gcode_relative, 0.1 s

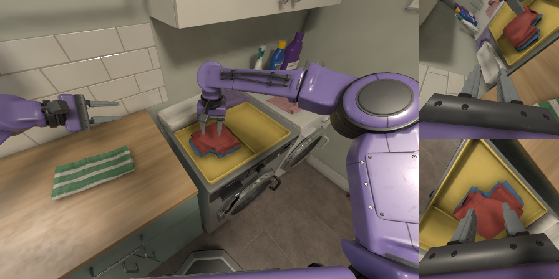R 542 -32 163, 0 0 -100, 13 99 0, 50. L 533 276 275, 58 -70 -40, -57 0 -82, 33. Base. Head -3 48. Camera 130 -3 570, 67 -4 -74, -5 -100 0

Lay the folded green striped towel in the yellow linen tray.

M100 (base) 0.2 0.0 3.4
